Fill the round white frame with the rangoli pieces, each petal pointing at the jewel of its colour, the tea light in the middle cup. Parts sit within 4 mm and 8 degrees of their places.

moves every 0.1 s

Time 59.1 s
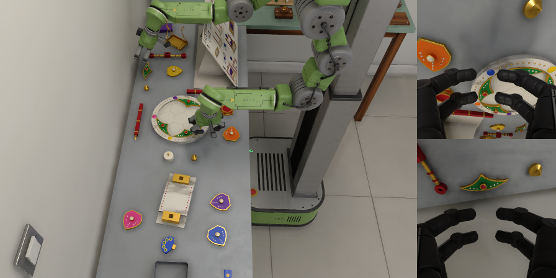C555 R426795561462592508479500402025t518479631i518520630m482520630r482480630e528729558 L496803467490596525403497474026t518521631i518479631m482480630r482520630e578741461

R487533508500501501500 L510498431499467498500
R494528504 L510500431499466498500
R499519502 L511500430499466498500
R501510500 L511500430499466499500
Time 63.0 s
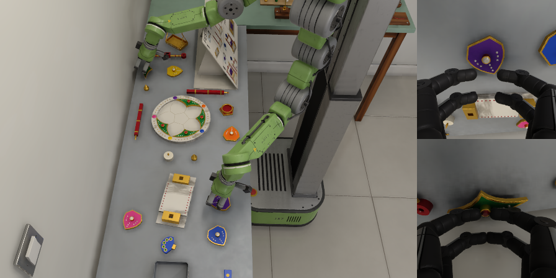C555 R424811562463592509478500403010t518486630i518512630m482506628r482493627e521726558 L505808401477597507470500405026t518521631i518479631m482480630r482520630e567741456

R511469475500511500500t500506497i500491496
R513472466501515499500
R516480459501517499500
R518488455501517499500
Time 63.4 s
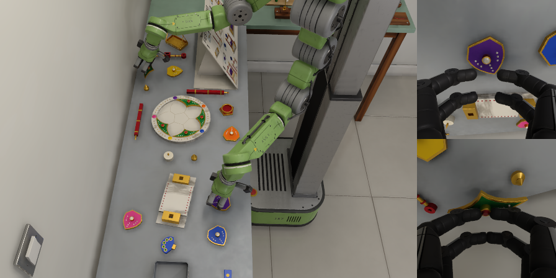C555 R430799549465592516459501409010t518487630i518512631m482506628r482493628e527728551 L505808401477597507470500405026t518521631i518479631m482480630r482520630e567741456

R522496454501515499500
R524500454500514499500 L501499501
R526506454500513499500
R526508455500512499500
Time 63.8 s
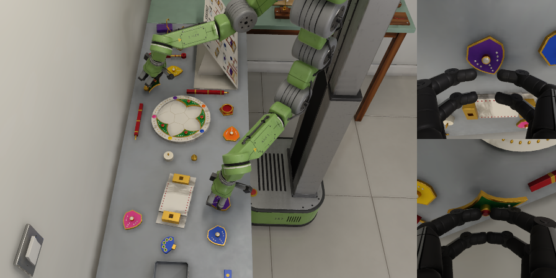C555 R439800529471593524441502419010t518487630i518512631m482506628r482493628e529728542 L505808401477597507470500405026t518521631i518479631m482480630r482520630e567741456

R525509459500512499500
R522510464500513499500
R517509471499511499500
R513509479499509499500
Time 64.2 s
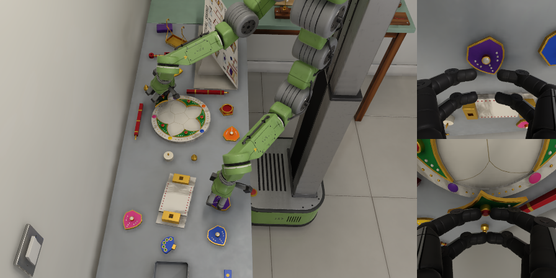C555 R449804513477593529428503431010t518487630i518512631m482506628r482493628e528726533 L505808401477597507470500405026t518521631i518479631m482480630r482520630e567741456

R508509489499506500500
R504508496
hold
hold
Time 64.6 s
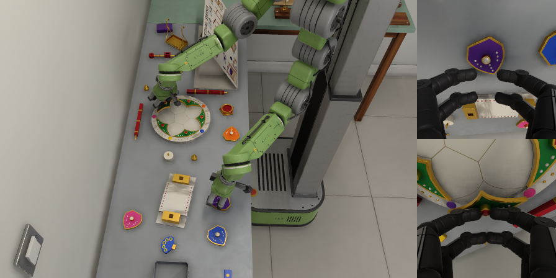C555 R451807510478593530424503435010t518487630i518512631m482506628r482493628e527724530 L505808401477597507470500405026t518521631i518479631m482480630r482520630e567741456

hold
R501500501
L501500500
R501504500499501500500 L501506501
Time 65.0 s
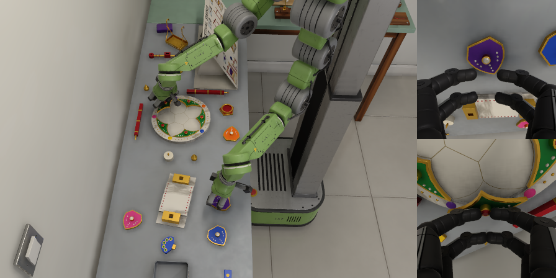C555 R451807510478593530424503435010t518487630i518512631m482506628r482493628e527724530 L505808401477597507470500405026t518521631i518479631m482480630r482520630e567741456

R501507500498502500500 L501512501
R501508500 L501516501
R501506500 L501516501t500497500i500503500m500502500r500498500
R501506502 L501513501t500495500i500505500m500504500r500495500
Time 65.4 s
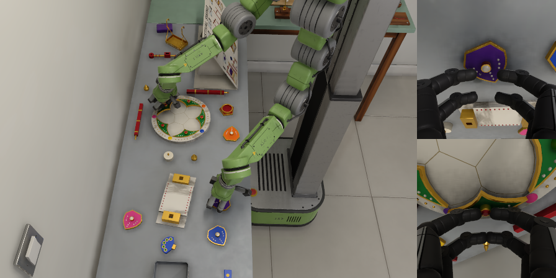C555 R451811510479593529423502436010t518487630i518512631m482506628r482493628e525724529 L505814401477597508470500405025t518520631i518480631m482480630r482520630e567742456

R499505502 L501509501i500505500m500505500
R500504502 L501504501t500496500i500505500m500504500r500495500
R500502501t500504498i500493496r500502499 L501502501t500497500i500505500m500504500r500495500
R501502501t500501500i500497499m500499500r500501500 Lt500497500i500505500m500505500r500495500
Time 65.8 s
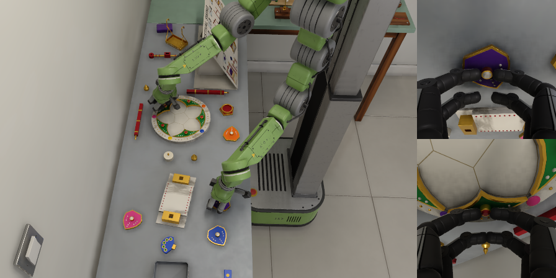C555 R450813510479593529423502436010t518487630i518512631m482506628r482493628e524722529 L505817401477597507470500405013t518515631i518486631m482485630r482514630e567742455

Rt500499500i500501500m500501500r500499500 Lt500502500i500501500r500495500
Rt500499500 Lt500501500i500501500m500501500r500499500
Rt500498500i500502500m500502500r500498500 Lt500498498i500504497m500502498r500498498
Rt500498500i500502500m500503500r500497500 Lt500495497i500507496m500505496r500495496
